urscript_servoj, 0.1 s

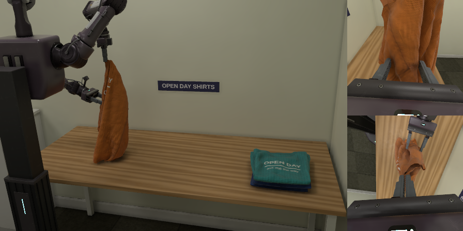R joints 157 38 -134 115 -74 46 -130, 416 -204 602, -1 0 -100, 97 24 0, 3. L joints 70 27 -106 87 -5 26 -120, 453 -146 352, -9 -95 -31, -100 9 0, 63. Torso joints 943. Base. Camera -1321 -1099 938, 90 27 -33, 27 -96 -5
servoj([2.7390, 0.6549, -2.3355, 2.0147, -1.2889, 0.8007, -2.2628]) # right
rq_move(249) # right
servoj([1.2167, 0.4639, -1.8481, 1.5241, -0.0846, 0.4543, -2.1022]) # left
rq_move(109) # left
set_torso([0.943])
set_base([0.000, 0.000, 0.0000])

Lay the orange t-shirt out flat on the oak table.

servoj([2.7396, 0.6540, -2.3352, 2.0144, -1.2895, 0.8012, -2.2641]) # right
rq_move(248) # right
servoj([1.2190, 0.4635, -1.8491, 1.5266, -0.0858, 0.4495, -2.1036]) # left
set_base([0.000, 0.000, 0.0001])
